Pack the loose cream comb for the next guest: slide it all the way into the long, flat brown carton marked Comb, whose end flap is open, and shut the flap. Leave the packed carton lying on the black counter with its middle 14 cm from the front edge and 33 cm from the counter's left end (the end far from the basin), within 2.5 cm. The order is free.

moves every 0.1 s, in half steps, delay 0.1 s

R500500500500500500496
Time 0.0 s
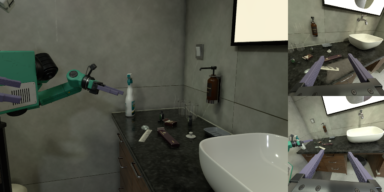C511 R418528405583529548541529413080e338575387 L472552527594527480484484403080e353562518

R516516514496492501500 L521516509497486508500
R545542535488480502493 L553540522495466518500e531508549
R566560548484474502500 L573556527493454523500e566532548
R571566551482472501497 L578558532493448523500e598556524
R570566549482472501500 L568556534493444523500e615566499
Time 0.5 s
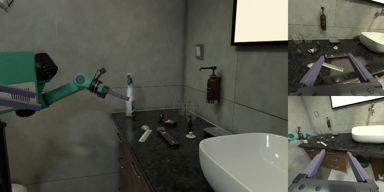C511 R428537413575534557553522418070e341574386 L484561531592539501510479403080e360565525

R566566548482472501496 L556554530492442525500e622560483
R553554540486476502500 L539540522495452521500e595510542
R536536528490482501500 L520526513496466516500e559440626
R523524522492488499500 L507520507496476512500e548404644
R517520521494490499500 L505518505497480510500e555412605
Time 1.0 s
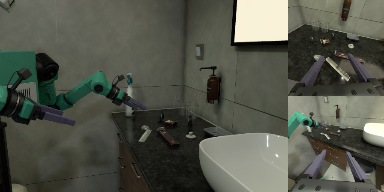C511 R443552423560543567569513429066e353573384 L496573537577554534551480416080e385569536

R520522517494490501500 L508518501497482510500e562436564
R526526514494490501496 L510520499497480510496e565454538
R539538526490484501500 L513530494494470515500e592458521
R553552540486478502493 L514540490491458521490e624446510
R555554540484476502500 L510538489493456521500e623434502
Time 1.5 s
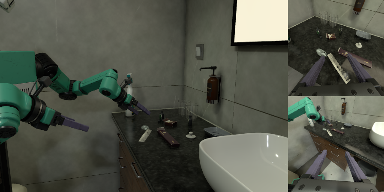C511 R452560430551549571578509438059e361572385 L499580536561564547571484431070e403552553

R546546533486480500500 L504530488495462518500e604434491
R538538528488482500497 L498522486494466515492e584450480
R536538530490482501500 L494520487494464515500
R542542530488482500500 L495524481494464515500
R548546533488480500496 L498528473493466517500e545540442
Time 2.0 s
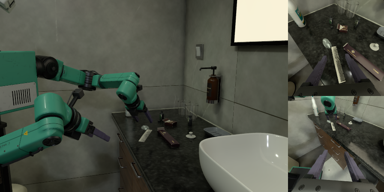C511 R464573439536558573588504453056e376568388 L500588534529574561593495463062e429540549

R555552536486478500500 L499516480496478512500e532518460
R557556539484476500500 L499502490
R536538528488484500500
R511512510494494499500
hold
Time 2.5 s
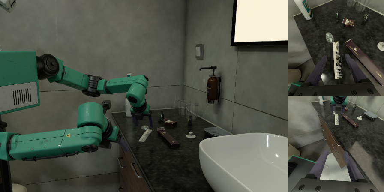C511 R477585447521567571596501470052e393557396 L500592530516577562597501475062e436545541

L498496498
hold
hold
hold
R496496501
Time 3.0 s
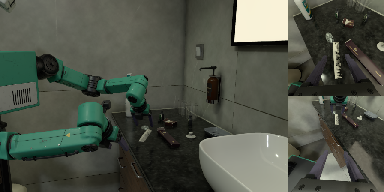C511 R477585447522567571595500470052e393557396 L500592530516577562597500475062e436545541

hold
hold
hold
L498540498500500500494e503502496
L500576498500502500488e505502493
L500564498e505502493
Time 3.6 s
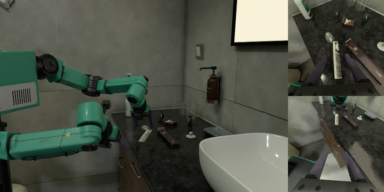C511 R477585447522567571595500470052e393557396 L500592530516577562597500475062e436545541

L498534498e503500496
L496512499498500498500
hold
hold
L498498498500500500494
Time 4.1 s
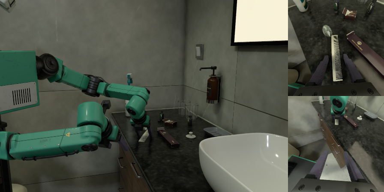C511 R477585447522567571595500470052e393557396 L501605530517576562597500475050e437545540

hold
L498500500
hold
L498500502500500500460e504494501
L498500500500500500460e506492501
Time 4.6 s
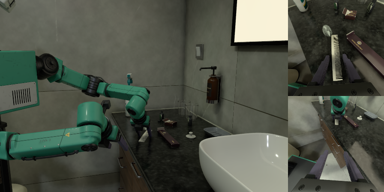C511 R477585447522567571595500470052e393557396 L501605530517576562597500475044e437546540

L500502500500500500490e504494499
L500502500500500500490
L498502500500500500490
hold
hold
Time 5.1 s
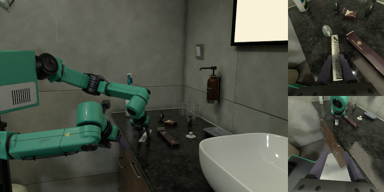C511 R477585447522567571595500470052e393557396 L501605530517576562597500474028e438544540

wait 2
L505458497498508500500e504474511
L515422492498518500500e505454521
L530432486500536500500
L542464476502554500500
L549484467500562500500
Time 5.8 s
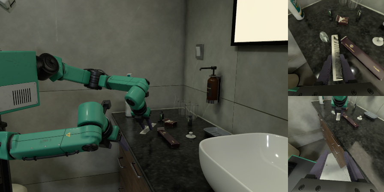C511 R477585447522567571595500470052e393557396 L505594528525577559592500461028e438537543

L548492461498564500500
L543494456498566498500
L537492453500566498500
L530492448500566500500
L524492445498564500500
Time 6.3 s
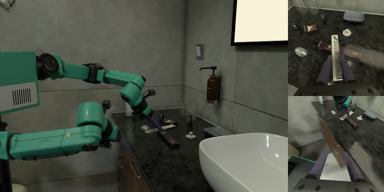C511 R477585447522567571595500470052e393557396 L517592518554576535554500416028e435530548

L519492442498564500500
L511492439498566500500
L503492438498566500500
L495494437498566500500
L489494438498566500500
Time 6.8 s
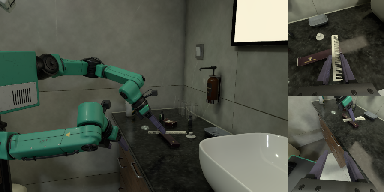C511 R477585447522567571595500470052e393557396 L522590504564577503504500400028e433523551

L482494441498566500500
L474492444498566500500
L467492447498564500500
L462492452498564498500
L458492455498566498500
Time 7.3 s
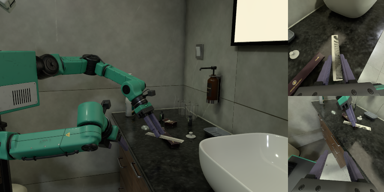C511 R477585447522567571595500470052e393557396 L516589487552577463442500419028e432520552

L453492461498566500500
L446494466500564500500
L443494474500564500500
L440492479500566500500
L437492487500566500500
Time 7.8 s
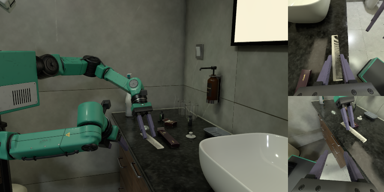C511 R477585447522567571595500470052e393557396 L504588477522577440406500466028e432522552

L434492494500566500500
L433494502500566500500
L439494505500560500500
L461496504502538500500
hold
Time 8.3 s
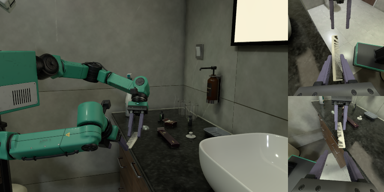C511 R477585447522567571595500470052e393557396 L488586476485576437403501524028e434530549

L494500501
L496500501500500500500
hold
L498498500
R499498504 L498498500500500500504
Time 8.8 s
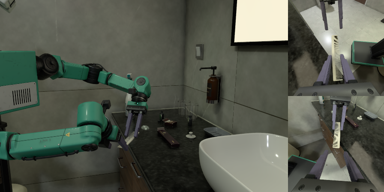C511 R477585447522567571595500470052e393557396 L486586476481576438405500530028e435531548

R506504527
R513508550500500500494
R510506544
R504504525
hold
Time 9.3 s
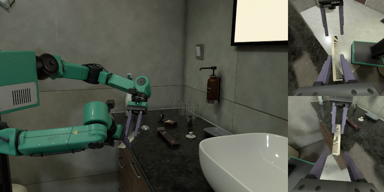C511 R479586455522567571595500470052e395556400 L486586477481576438405500530028e435531548

R498498502
hold
hold
R498498500500500500494
R498498500 L496498499
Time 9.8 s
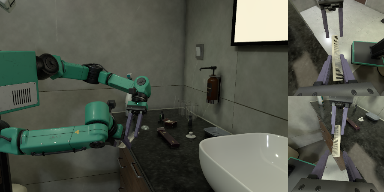C511 R480587456522567571595500470046e396556401 L486586476481576438405500530028e435531548

R498498500500500500494
hold
R498498500500500498494
hold
R496498499500500500494
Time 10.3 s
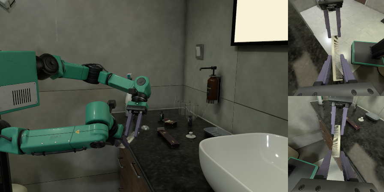C511 R480587456522567571595500470029e396556401 L486586476481576438405500530028e435531548

hold
R498498500500500500494
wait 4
R496498499
L494496499
R494498499
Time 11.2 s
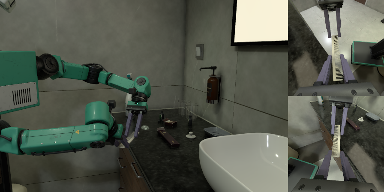C511 R480587456522567571595500470028e396556401 L486586476481576438405500530028e435531548

L494496497
hold
R498498500
L496498499500500500522
hold
hold
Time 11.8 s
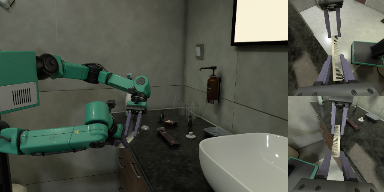C511 R480587456522567571595500470028e396556401 L486586476481577439405500530028e435530548

hold
L500496502
L515474510500488500500
R497498495 L532452519500474500500
R485498461 L549462513500458500500
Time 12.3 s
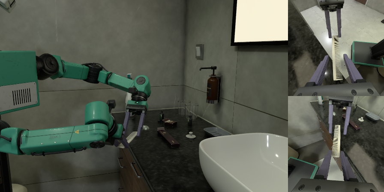C511 R480587456522567571595500470028e396556401 L487584477483577438404500527050e434529549

R473498421e473518464 L559488500500444500500
R466500400 L563502495500438498500
R464500398 L563506499500436498500
R466498400 L562506505500436498500
R467498404 L561506511500436498500
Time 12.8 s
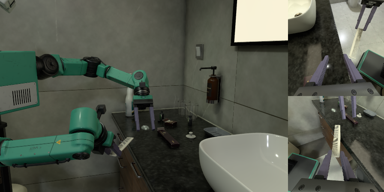C511 R474587437523567571595500470028e389560391 L503580478514577438402500478050e432522551

R479498438502500500500 L560506517498436498500
R489500476 L558506521498436498500
L553508526500436500500
L548506529500436500500
L544506533502436498500
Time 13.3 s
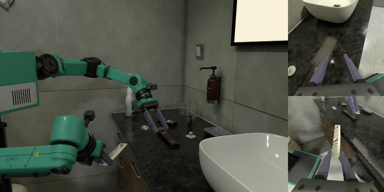C511 R469587424523566571595500470028e385560385 L519583483546577455431499428050e433524551

L540506534502436498500
L535504537502436498500
R498498500 L532504541500436498500
L526504542500436498500
L520506541502434500500
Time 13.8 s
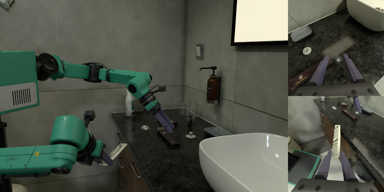C511 R469587424523566571595500470028e385560385 L530585493563577488482499402050e437531546

L514506540502434500500
L508506540502436500500
L500504538502436500500
L497504536502436498504
L491506533502436498500
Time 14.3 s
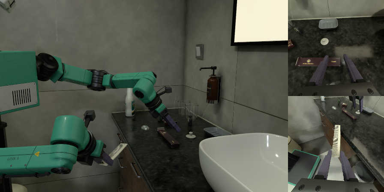C511 R470587424523566571595500470028e385560385 L534587504559577525540499408050e444539536

L486508528502436500515e533498442
L482508524502436502500e537482439
L481504521502436500515e536476436
L477504519502438500500e532474436
L477504517502440500500e529472427
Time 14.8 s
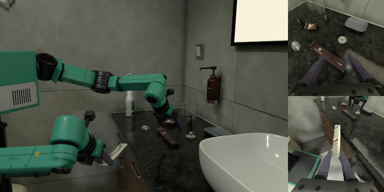C511 R470587424523566571595500470028e385559385 L532590511534577554585500447080e452538521

L484500510500460500500e518480448
hold
hold
hold
L496542501500498500500e501506478
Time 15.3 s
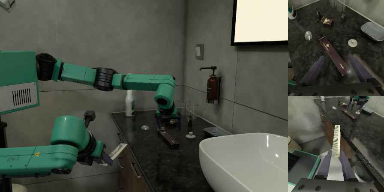C511 R470587424523566571595500470028e385560385 L529590514517577562596500473080e456534512

L494582501e506512458
L496570499502498498500e502510462
L496534499
L490510499498498500500
L482500499498494500496
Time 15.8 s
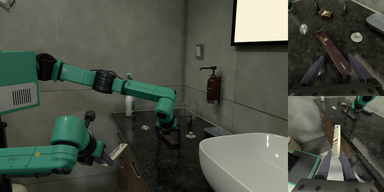C511 R470587424522566571595500470028e385560385 L529604514516576563597500475080e456536506

L480496499500492500500
L480496499500494500500
L480498499500494500496
L480498499500492500500
L478498499500492500496
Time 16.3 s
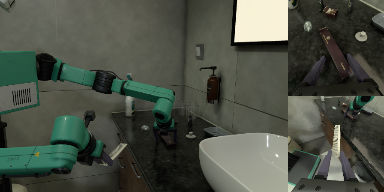C511 R470587424522566571595500470028e385560385 L525604514513576563598500481072e455536509

L480496499500492500500
L480496499500492500496
L482496499500492500500
L488498502500496500496
hold
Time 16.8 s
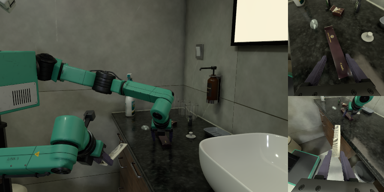C511 R470587424523566571595500470028e385560385 L520604513508577564599500488064e455537510

L496498501500500500496
hold
L498498502500500500496
hold
L496496499500500500496
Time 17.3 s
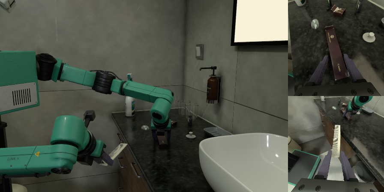C511 R470587424523566571595500470028e385560385 L520604514508577564599500488052e455537511

hold
L496496499500500500496
hold
L498498500500500500496
hold
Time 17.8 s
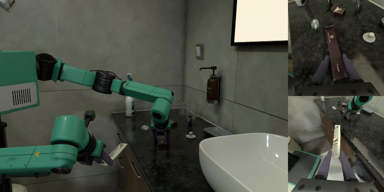C511 R470587424523566571595500470028e385560385 L520604514507577564599500488044e455537511

L498498500500500500496
L496496499
L496496499500500498496
hold
hold
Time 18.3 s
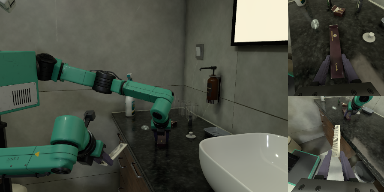C511 R470587424523566571595500470028e385560385 L520604514508577564599500488038e455537511

L500456500500506500500
L504420499500516500500
L510430501500534500500
L516464502502552500500
L518484499502562500500
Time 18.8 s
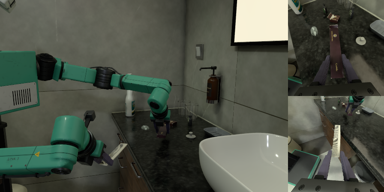C511 R470587424522566571595500470028e385560385 L521593514517577562597499475038e454533519

L519492493500562502500
L518494490500562502500
L514494488500562500500
L511494483498562500500
L507494481498562500500
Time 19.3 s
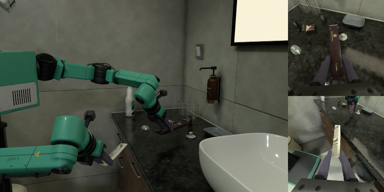C511 R470587424522566571595500470028e385560385 L527591512547576544567501426038e447529535

L503494478498564500500
L499494478498564500500
L496494475498562500500
L492494475500562500500
L486494474500562500500
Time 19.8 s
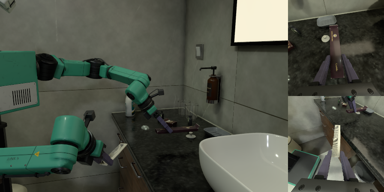C511 R469587424522566571595500470028e385560385 L528590506564577510515500401038e438524547

L482494473498564500500
L477494474498564502500
L473494478498562502500
L471494480498562500500
L466494481498564498506
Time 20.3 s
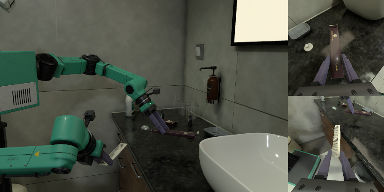C511 R469587424523566571595500470028e385560385 L523589500558577474458500409038e430520553

L464494485498564498500
L460494486498562500500
L457494490498562500500
L453492491500564500500
L450494495500564500500
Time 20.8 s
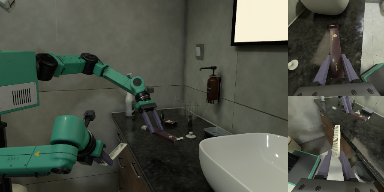C511 R470587424523566571595500470028e385560385 L513588496534577446415500447038e428519554

L448494498500564500500
L447496504500564500500
L446494510500564500500
L445494514500564500500
L449496515502560500500
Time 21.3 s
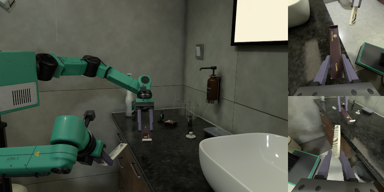C511 R470587424523566571595500470028e385560385 L500587497499576435400501503038e432522552

L466498509502538502500
hold
hold
hold
R501498518500500500490
